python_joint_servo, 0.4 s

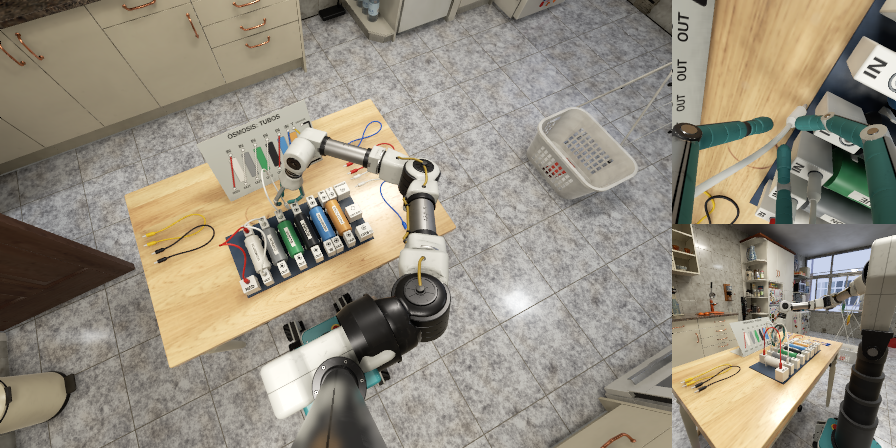R joints 65 39 -75 82 -100 70 45, 587 -72 68, 9 30 -95, -99 9 -6, 27, tips 0 -20 199, 18 10 200, -17 10 200. Torso joints 383. Base. Camera 47 -32 1122, 32 -16 -93, -44 -90 0
arm.servo_j([1.137, 0.673, -1.317, 1.438, -1.748, 1.217, 0.781])
arm.gripper.move(0.027)
arm.move_thumb(0.000, -0.020, 0.199)
arm.move_index(0.018, 0.010, 0.200)
arm.move_middle(-0.017, 0.010, 0.200)
torso.move(0.383)
base.move(0.000, 0.000, 0.000)

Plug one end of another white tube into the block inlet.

arm.servo_j([1.129, 0.667, -1.321, 1.430, -1.756, 1.206, 0.781])
arm.move_thumb(0.000, -0.020, 0.200)
